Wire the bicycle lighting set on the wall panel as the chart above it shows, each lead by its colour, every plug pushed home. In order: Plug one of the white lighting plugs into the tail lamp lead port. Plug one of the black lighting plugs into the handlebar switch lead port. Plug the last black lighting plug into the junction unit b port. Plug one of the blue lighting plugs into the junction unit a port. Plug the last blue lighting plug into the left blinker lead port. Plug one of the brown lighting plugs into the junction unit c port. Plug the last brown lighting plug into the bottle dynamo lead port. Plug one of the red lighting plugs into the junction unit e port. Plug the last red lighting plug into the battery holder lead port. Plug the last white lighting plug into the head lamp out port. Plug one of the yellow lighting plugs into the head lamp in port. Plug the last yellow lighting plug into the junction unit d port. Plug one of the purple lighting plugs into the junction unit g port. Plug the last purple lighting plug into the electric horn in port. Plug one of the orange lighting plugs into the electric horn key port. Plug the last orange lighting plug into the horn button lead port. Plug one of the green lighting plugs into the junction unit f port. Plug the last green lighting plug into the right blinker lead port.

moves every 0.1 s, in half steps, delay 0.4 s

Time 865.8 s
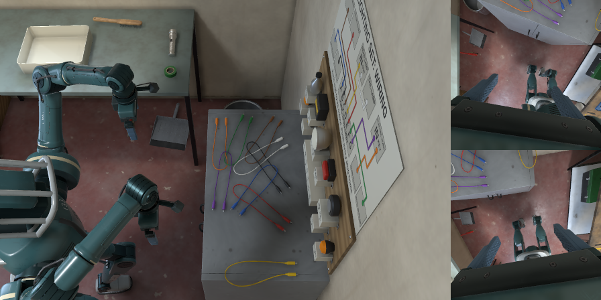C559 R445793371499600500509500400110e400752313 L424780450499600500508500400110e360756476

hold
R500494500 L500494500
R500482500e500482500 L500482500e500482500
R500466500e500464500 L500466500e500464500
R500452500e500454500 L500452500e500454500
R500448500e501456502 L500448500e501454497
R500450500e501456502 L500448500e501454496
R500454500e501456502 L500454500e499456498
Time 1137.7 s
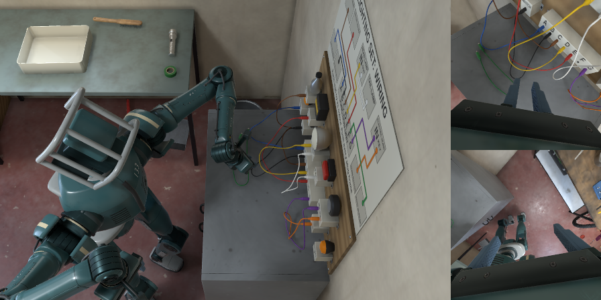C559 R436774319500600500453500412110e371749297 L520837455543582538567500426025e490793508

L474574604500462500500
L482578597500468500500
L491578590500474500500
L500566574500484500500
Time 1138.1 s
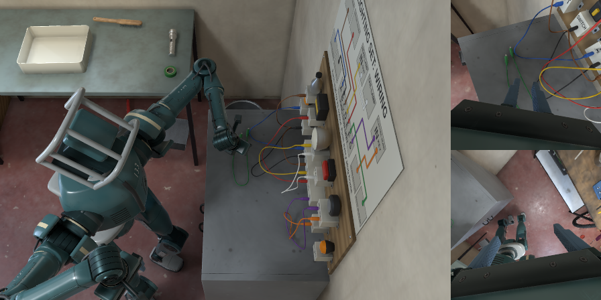C559 R436774319500600500453500412110e371749297 L513850480528582550587500450025e473800523

L506548555500492500500e466506512
L507528533
L506514517
L503506508
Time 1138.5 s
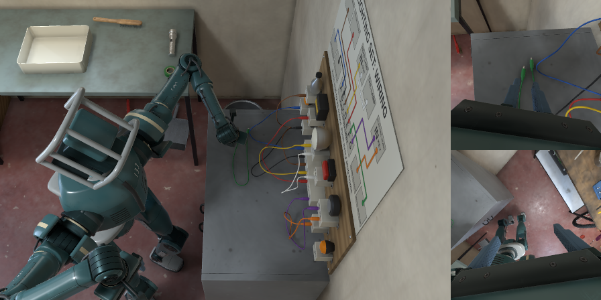C559 R436774319500600500453500412110e371749297 L510864497519582555594500467025e463801528

hold
hold
L503520501498492501500
L507538502498486501500
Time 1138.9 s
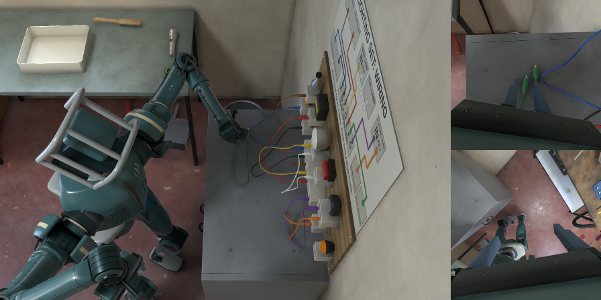C559 R436774319500600500453500412110e371749297 L511870504518582555595500469025e458802530

L505542502
L503536501
L498526501
L500516500500500500500
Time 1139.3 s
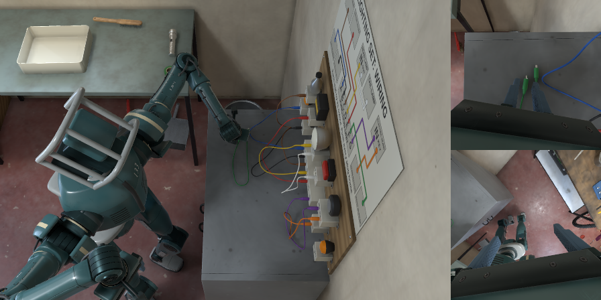C559 R436774319500600500453500412110e371749297 L511874504515582555596500474025e461802529

L499508498
hold
hold
L500504500498500501475
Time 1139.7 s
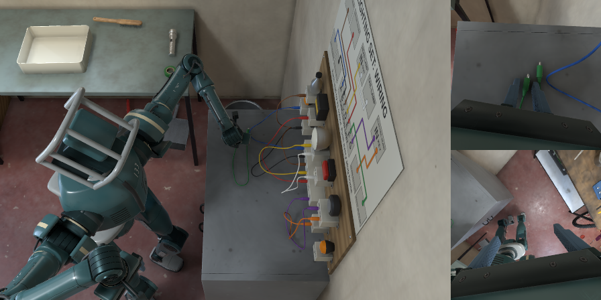C559 R436774319500600500453500412110e371749297 L512879504514582556597500475025e463802528

hold
hold
hold
hold
hold
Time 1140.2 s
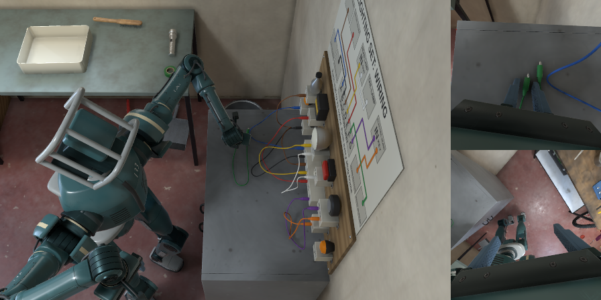C559 R436774319500600500453500412110e371749297 L511879504514582556597501475018e464802528

hold
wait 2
L499484492500502500500
L499460479500506500500
L497434459498516501500
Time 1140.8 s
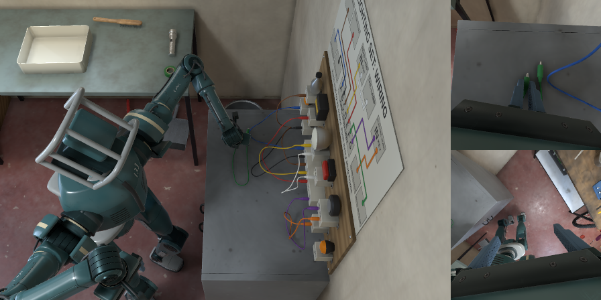C559 R436774319500600500453500412110e371749297 L511879504514582556597501475010e464802528

L495422441498526501500
L500420426496534501500
L508424417496538501500
L508430411497540503500
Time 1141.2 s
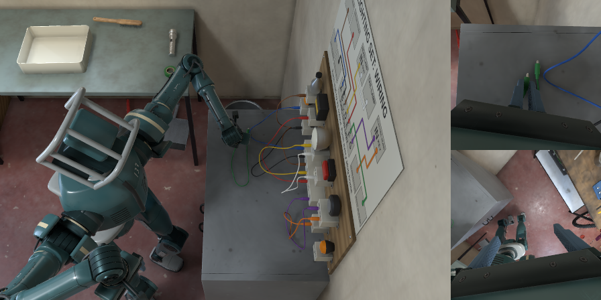C559 R436774319499600500453499412110e371749297 L511872500517583554595501470010e463801528

L506434407497540503500
L506438405497540503500
L507442403497538503500
L506444401497538503500
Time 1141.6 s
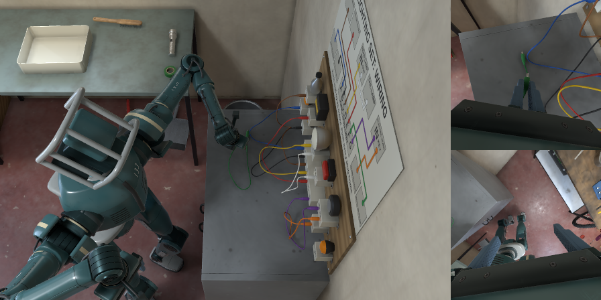C559 R436774319499600500453499412110e371749297 L512857485527584547586500449010e465801527

L504444401499538503500e566464439
L500446401499538503500
L497446399499538503500
L494454396499538503500
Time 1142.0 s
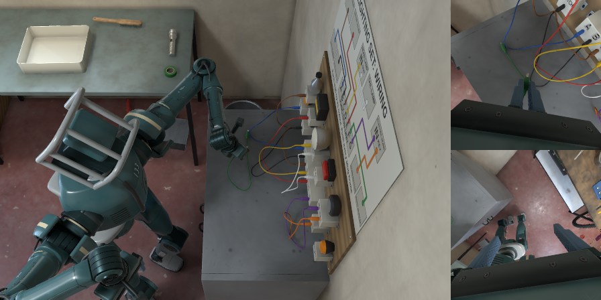C559 R436774319499600500453499412110e371749297 L515843462538586533566500424010e481797517

L495462394500538500500
L502474389499538498500
L512484386501538496500e539470417
L524496390500538494500
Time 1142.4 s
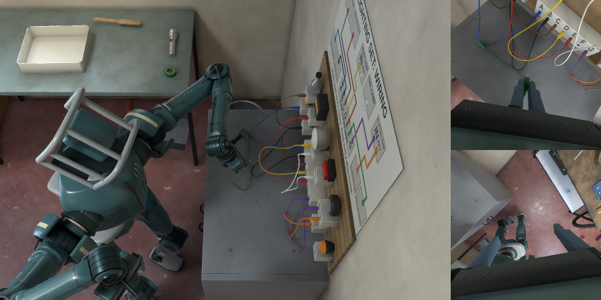C559 R436774319499600500453499412110e371749297 L515832440544587521542501409010e494789503

L537508403499536492500
L558532446497528492500
L578552494497518492500
L588562529497510492500
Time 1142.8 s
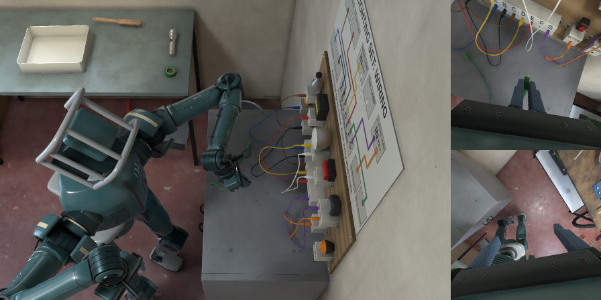C559 R436774319499600500453499412110e371749297 L518828417550586509516501401010e503783485

L590560541500506494500
L594554540501502496500
L596548533499500496500e491516522
L586540522
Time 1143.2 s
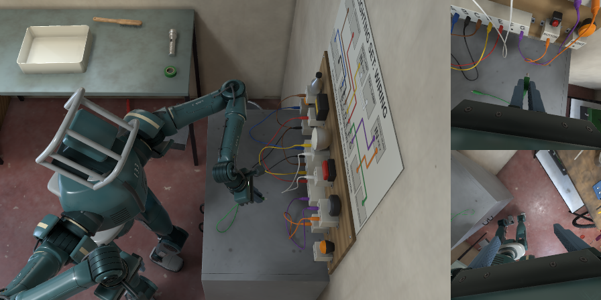C559 R436774319500600500453500412110e371749297 L532837412555584501501500400010e504789486

L572530513
L559524512
L551516514
L535512522
